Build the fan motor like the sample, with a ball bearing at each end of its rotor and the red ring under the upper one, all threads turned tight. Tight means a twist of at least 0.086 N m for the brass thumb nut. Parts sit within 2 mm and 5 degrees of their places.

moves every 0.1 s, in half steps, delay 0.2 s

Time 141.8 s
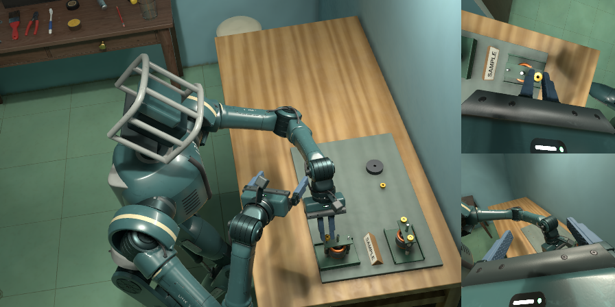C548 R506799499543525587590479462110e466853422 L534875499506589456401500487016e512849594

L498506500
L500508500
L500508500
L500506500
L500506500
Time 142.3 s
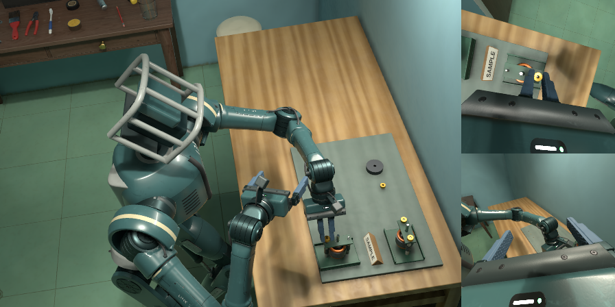C548 R506799499543525587590479462110e466853422 L534876499506589456401500487016e512849594

L500508500
L500500500
hold
hold
hold
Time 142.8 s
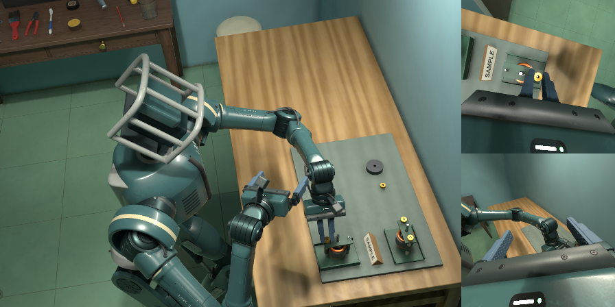C548 R506799499543525587590479462110e466853422 L534877499506589455401500487016e511850594

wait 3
L500502500
L500504500
L500506500
L500508500
L500508500
L500508500
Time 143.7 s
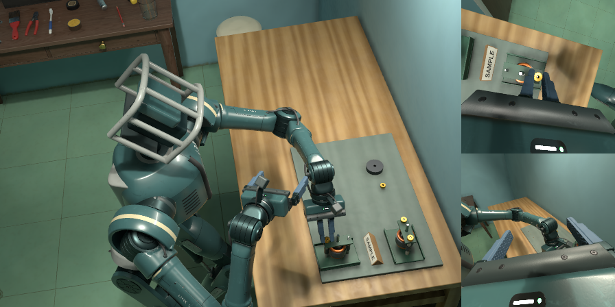C548 R506799499543525587590479462110e466853422 L534878499506589455401500487016e511850594

L500506500
L500504500
L500506500
L500500500
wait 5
L500500500500500500510
L500500500500500500508
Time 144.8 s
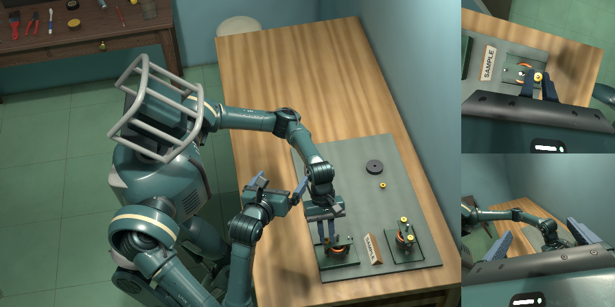C548 R506799499543525587590479462110e466853422 L534879499506589455401500487016e511851594

hold
L500502500506500502500
L500502500514500502500
L500500500522500503500
L500500502528500503500
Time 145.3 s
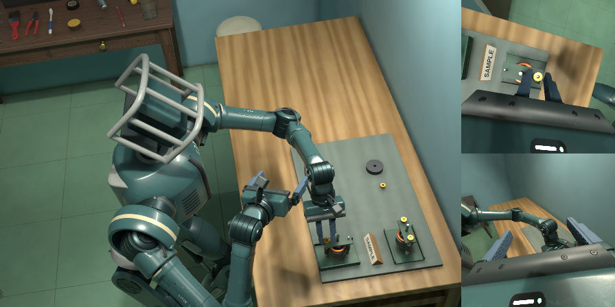C548 R506799499543525587590479462110e466853422 L534879499506590456401500487024e511850593

L498502502530500505500
L498502502532500505500
L498500502532500505500
L500498502530500505500
L500500502524500505500
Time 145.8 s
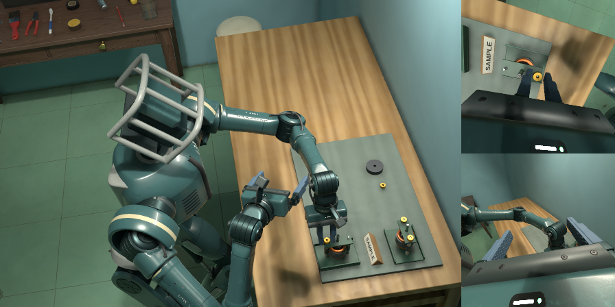C548 R506799499543525587590479462110e466853422 L534880500502598480401500487024e514843582

L500500500518500502500
L498500500510500500500
L500500500504500500500
L500500500
hold
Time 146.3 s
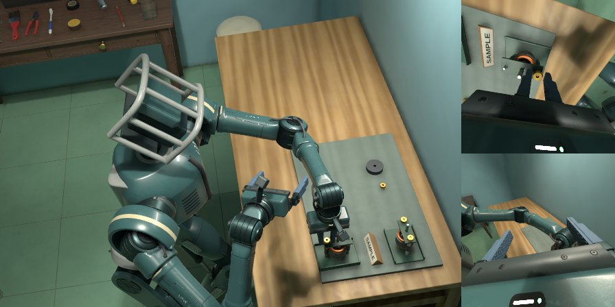C548 R506799499543525587590479462110e466853422 L534880500500600500401500487024e515839572

L500500500500502500487
hold
L504500502498504500500
L502500500498534500500
L502498500498574500500
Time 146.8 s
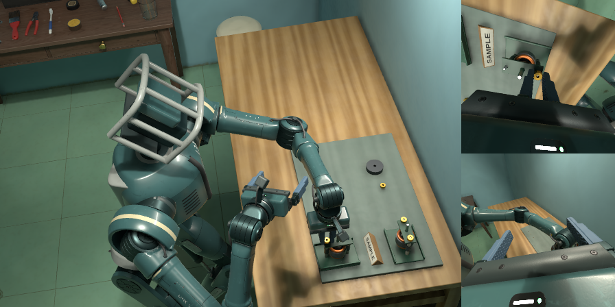C548 R506799499543525587590479462110e466853422 L534880500500600501401500487016e515838572

L502498500500598500493
L502498500500606500500
L502498500498606500504
L502498500498606500500
L502498500498606500500
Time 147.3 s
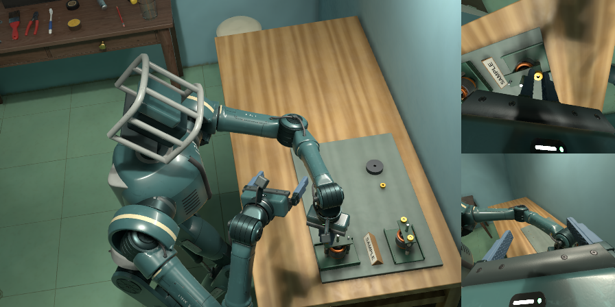C548 R506799499543525587590479462110e466853422 L534880500500600500413500550016e515836573

L502498500498606500500
L504498500498606500500
L504498500500606500500
L504498500500606500500e500496498
L504498500498606500500
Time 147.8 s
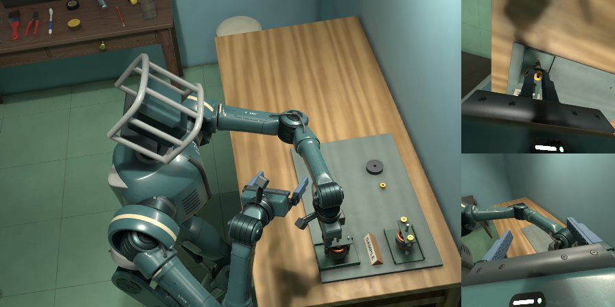C548 R506799499543525587590479462110e466853422 L534880500500600500492500600016e516833574

L504498498498606500500
L504498498498604500500
L504498498498574500500
L502498498498534500500
hold
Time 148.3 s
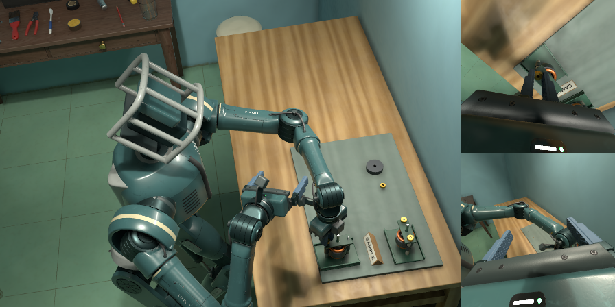C548 R506799499543525587590479462110e466853422 L534880501499600500578500563016e516832574

hold
L502498498500496498510
L502498498500488498508
L502498498500452498500
L502500500500414500500
